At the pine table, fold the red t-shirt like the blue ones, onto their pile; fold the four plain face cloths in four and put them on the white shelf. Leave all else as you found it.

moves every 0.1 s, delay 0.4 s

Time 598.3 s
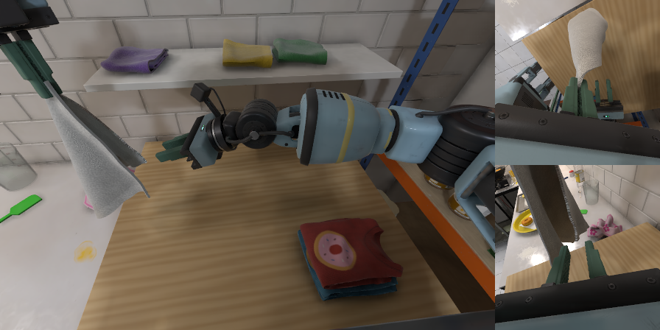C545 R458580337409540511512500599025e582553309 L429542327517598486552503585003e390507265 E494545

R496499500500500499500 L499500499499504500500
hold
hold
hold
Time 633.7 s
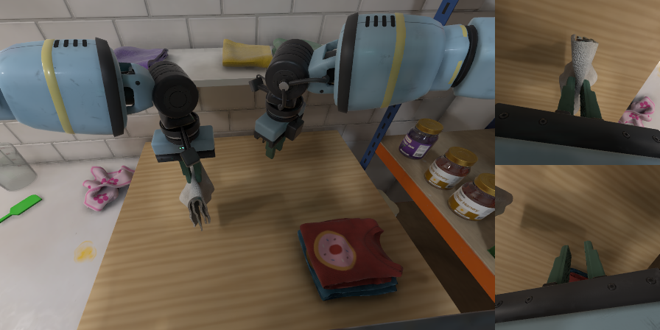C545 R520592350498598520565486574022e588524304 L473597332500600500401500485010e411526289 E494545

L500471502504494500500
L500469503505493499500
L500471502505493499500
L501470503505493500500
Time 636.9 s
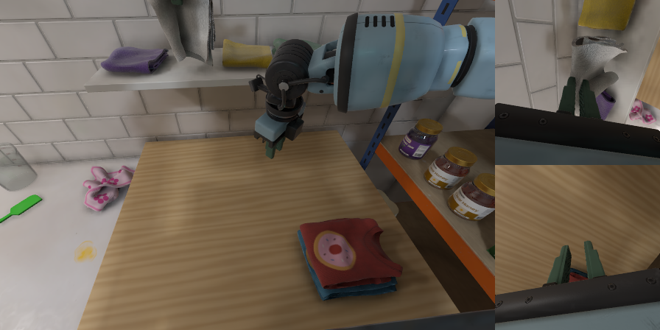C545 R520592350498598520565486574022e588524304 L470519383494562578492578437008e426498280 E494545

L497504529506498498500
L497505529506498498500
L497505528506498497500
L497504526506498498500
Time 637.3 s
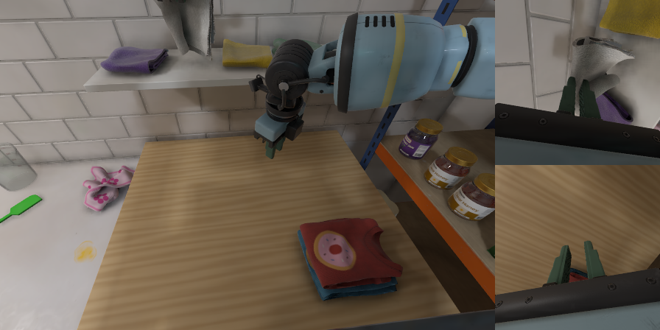C545 R520592350498598520565486574022e588524304 L469520394493556582498583444008e432504285 E494545

L498503516
hold
L500498500
L500499500501500499500
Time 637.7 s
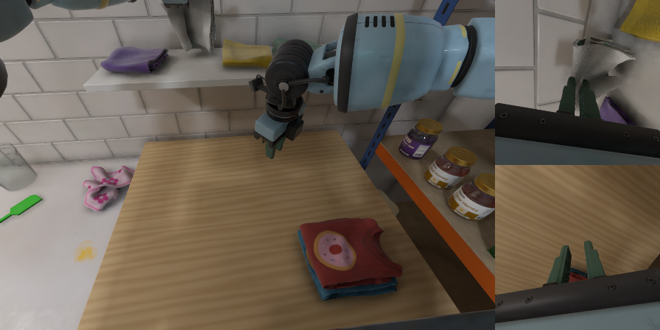C545 R520592350498598520565486574022e588524304 L467522408493549587503587451008e441513290 E494545

hold
hold
hold
hold
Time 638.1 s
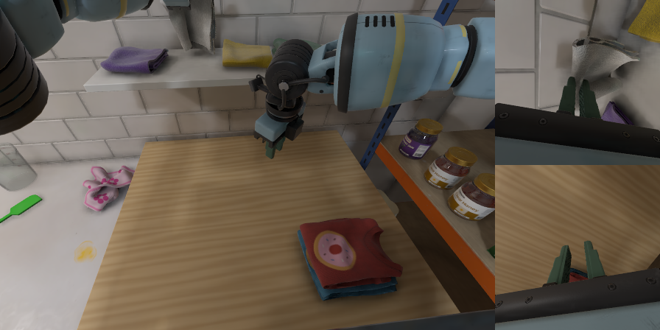C545 R520592350498598520565486574022e588524304 L467523411492547588503588453008e447517292 E494545

hold
hold
hold
hold
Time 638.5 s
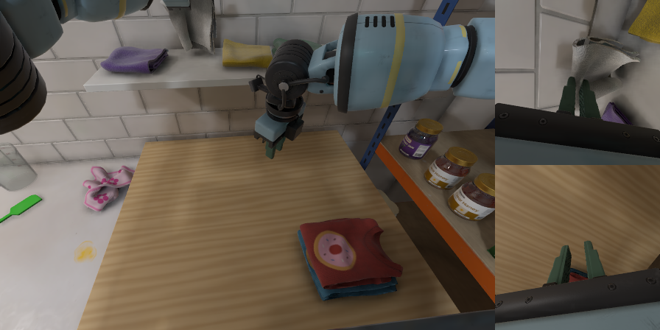C545 R520592350498598520565486574022e588524304 L467523411493547588504588453008e446517292 E494545

hold
hold
hold
hold
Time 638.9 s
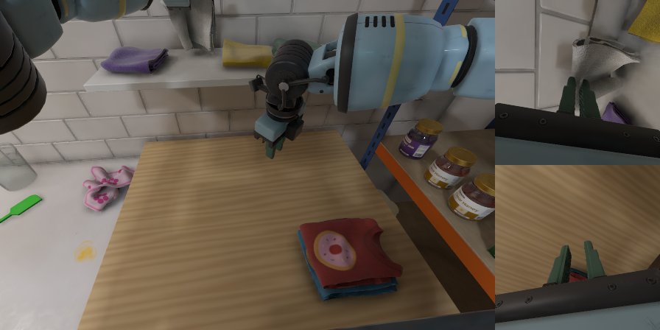C545 R520592350498598520565486574022e588524304 L467523411493547588504588453008e446517292 E494545

hold
hold
hold
hold
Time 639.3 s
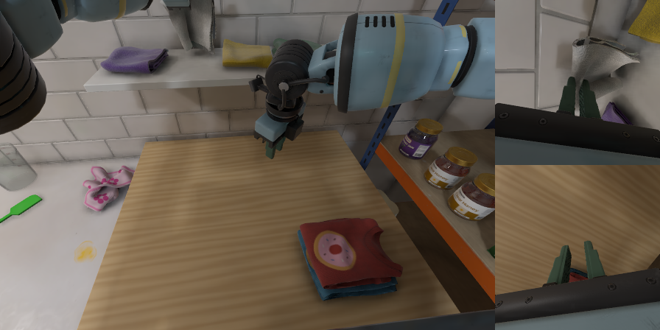C545 R520592350498598520565486574022e588524304 L467523411493547588504588453008e446517292 E494545

L500507500
L500513500
L499516499
L499515498
L500515497e490495498
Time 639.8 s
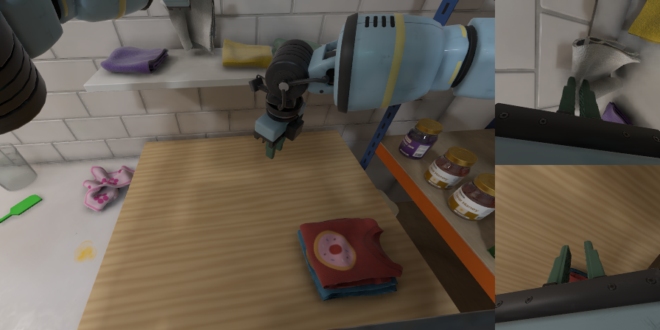C545 R520592350498598520565486574022e588524304 L467523411493547588504588453008e446517292 E494545

L501514496e491495498
L502512492498500499500e489494496
L501515487496500499500
L502509482497500500500
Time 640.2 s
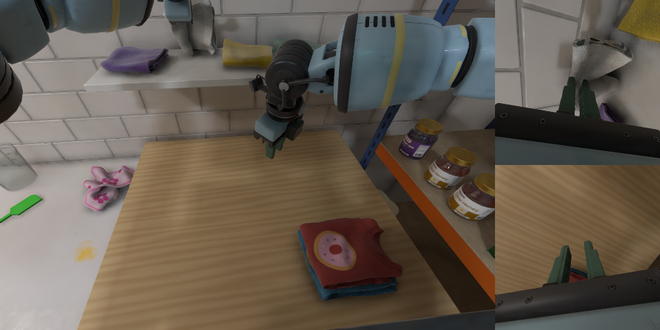C545 R520592350498598520565486574022e588524304 L467529410493547588504588453008e441517292 E494545

L502509479497500500500
L503513478496500499500
L502514480496500499500
L502514482495500499500
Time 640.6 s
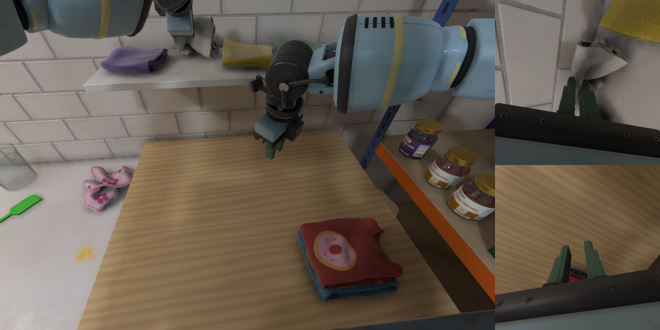C545 R520592350498598520565486574022e588524303 L467536406493550586504587451008e436515291 E494545

L502514483495500499500
L503514486495500499500
L501514489495499500500
L501515491494499500500e500499499
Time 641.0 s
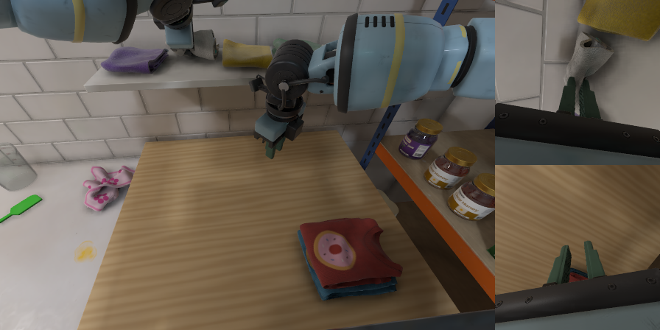C545 R520592350498598520565486574022e588524304 L468541397493554584504584446008e428510288 E494545

L501515493494500499500
L501515495495500499500
L500516496495500500500
L500508498
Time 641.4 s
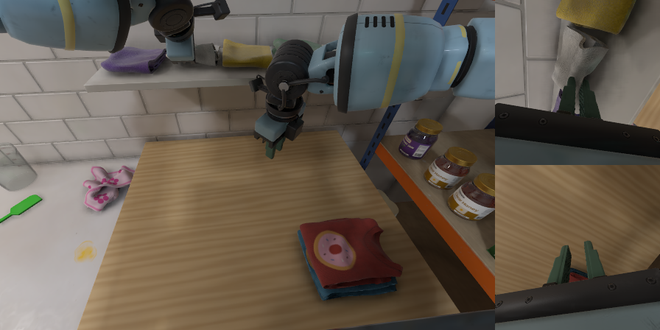C545 R520592350498598520565486574022e588524304 L469546391493559580505581441008e425510287 E494545

L500503499498500500500
hold
hold
hold
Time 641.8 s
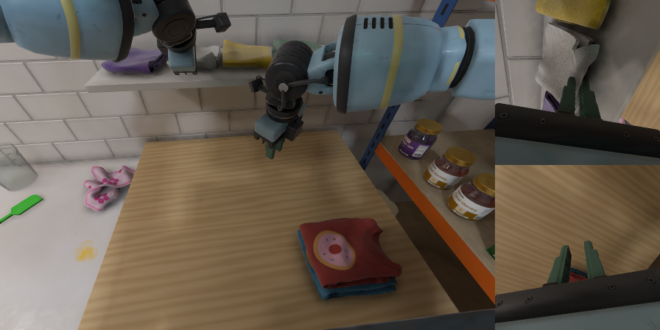C545 R520592350498598520565486574022e588524304 L469553389493565576505576435008e425511288 E494545

L500499502500500500507
L500496503500500500514
L500496503
L500497503500500500520
L500497503
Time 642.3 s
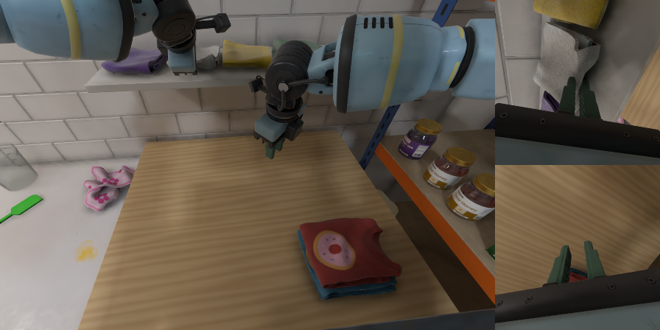C545 R520592350498598520565486574022e588524304 L469553389493566575506575434008e425511288 E494545

L500496501
L501495495498500500500
L501494488497500499500
L501493485496500499500
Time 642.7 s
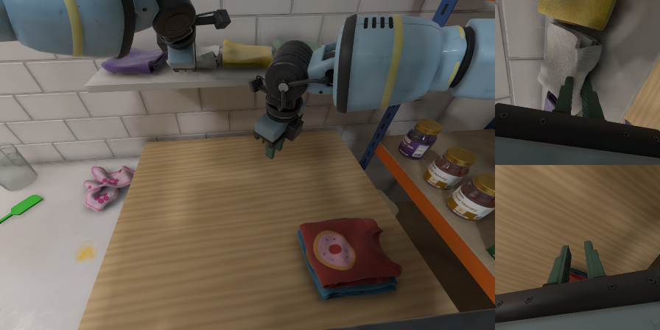C545 R520592350498598520565486574022e588524304 L469552390493566575505575435022e426511288 E494545

L501491485496500500500
L500486485497500500500e496487491
L498483485498500500497
L495483490500500500497
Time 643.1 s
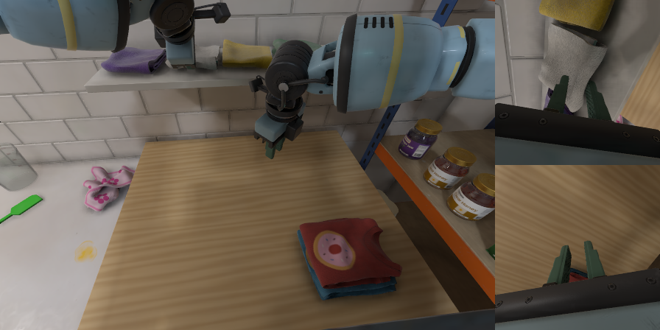C545 R520592350498598520565486574022e588524304 L470550387494568573506573432028e425510287 E494545

L492483496
L488485499502499500500
L485485500503499500497
L484486501
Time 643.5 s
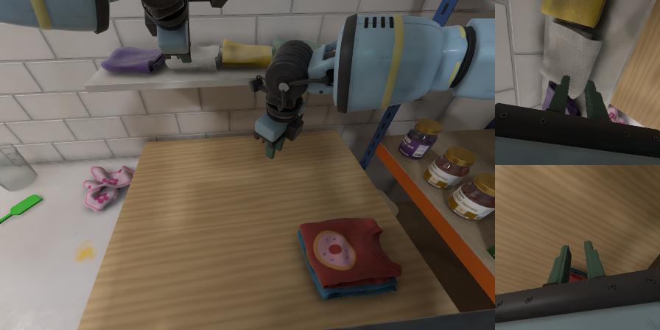C545 R520592350498598520565486574022e588524304 L469543380494571571506571430025e423505284 E494545

L483488502502500500500
L482490503502500501500
L483492504502500501500
L490495503
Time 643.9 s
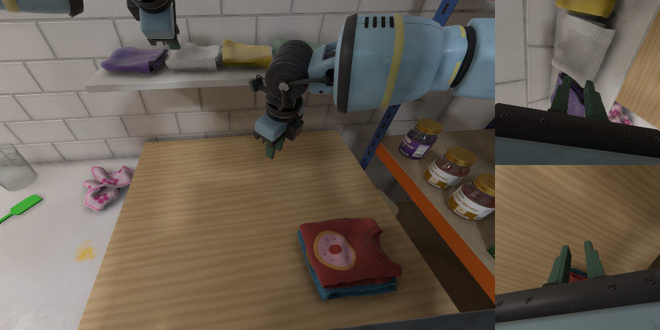C545 R520592350498598520565486574022e588524304 L464537380494568573506573432022e419503281 E494545

L497499501501500500497
L500500500500500500497
hold
hold
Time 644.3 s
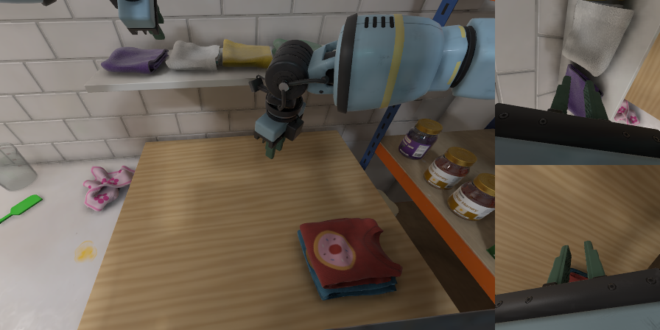C545 R520592350498598520565486574022e588524304 L457532381493566575506575434022e414503279 E494545

hold
L493499503503500500500e495498495
L485498505506500500497
L478497507507500500500
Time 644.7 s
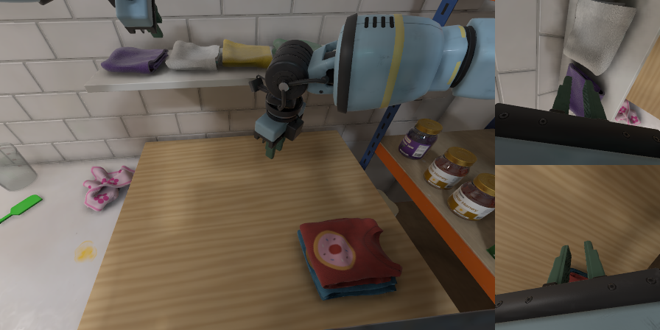C545 R520592350498598520565486574022e588524304 L456532381493566575506575434019e414503279 E494545

L476496508508501501500
L475498509509501501500
L474498510509500501500
L474497509509500501500e485503493
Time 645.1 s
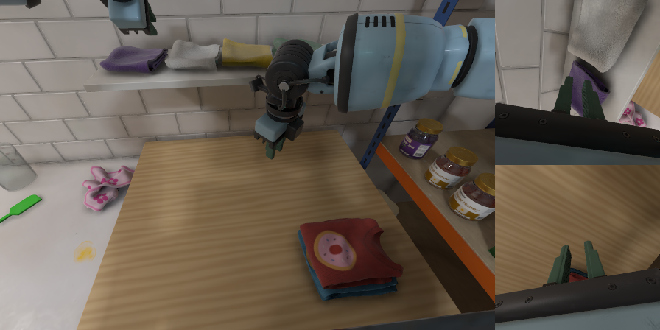C545 R520592349498598520565487574022e588524304 L453532382493563578506578437016e412502277 E494545

L476496508509500501496
L479496507508500500500
L482499506506500500500
L489499504
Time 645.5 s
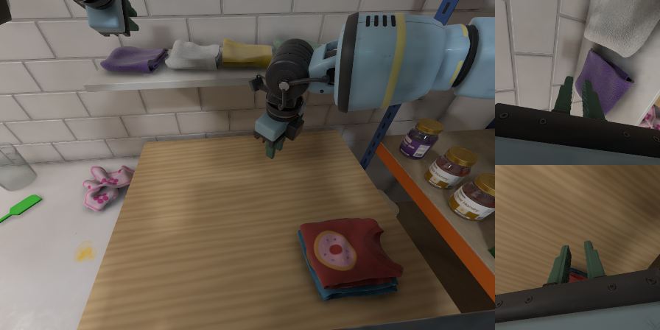C545 R520591350498598520565486574022e588524303 L441530387493551586504586450016e404504275 E494545

hold
hold
hold
hold
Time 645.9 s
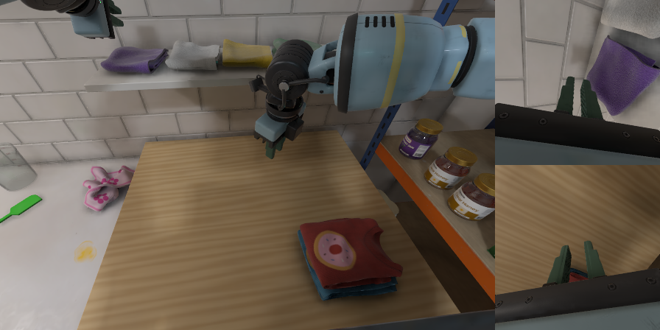C545 R520592350498598520565486574022e588524304 L432529390492541591504591459012e399507273 E494545

hold
L503501502500503504500
L507502505500506508500
L508503506499507510500
L508503506499507510500
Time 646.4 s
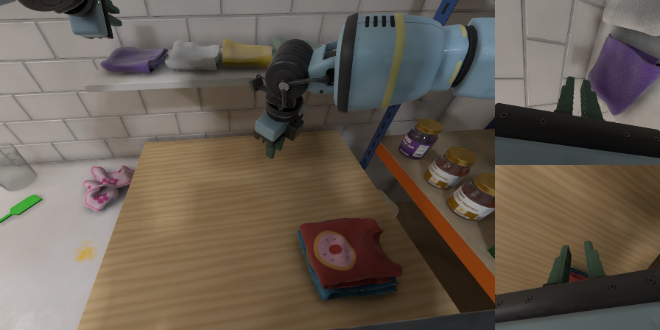C545 R520592350498598520565486574022e588524304 L432529390492541591504591459012e398507273 E494545

L508502506499507510500
L508503506499507510500
L509503506499508511500
L509503506499509512500
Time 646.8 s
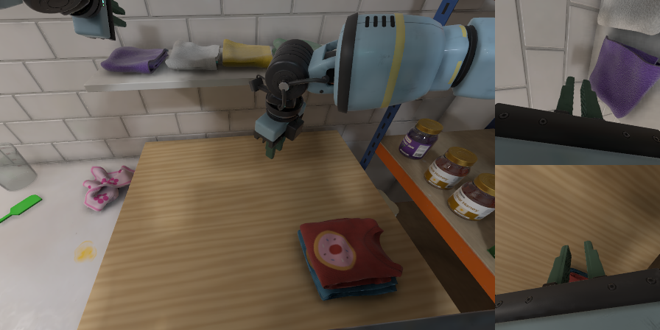C545 R520592350498598520565486574022e588524304 L434530392495541591492591459012e400507274 E494545

L510503507499509512500
L510504507499509513500
L511505508498510514500e512499506
L511504508498510514503
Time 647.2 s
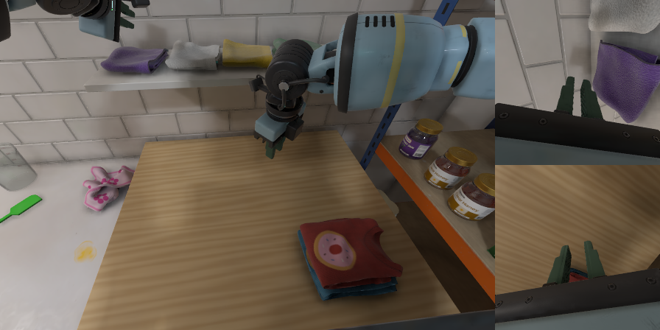C545 R520592350498598520565486574022e588524304 L438531394498542591473587460012e403507276 E494545

L511503508499510514500
L512506508499511515500
L511504508499511515500
L512505508498511515500
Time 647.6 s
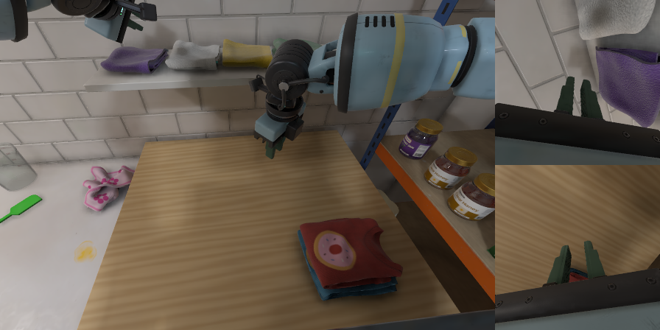C545 R520592350498598520565486574022e588524304 L442533398503544590451579463012e407508279 E494545

L512504508498511515500
L512505509499511515500
L511504508499510515500
L511505508499510515500
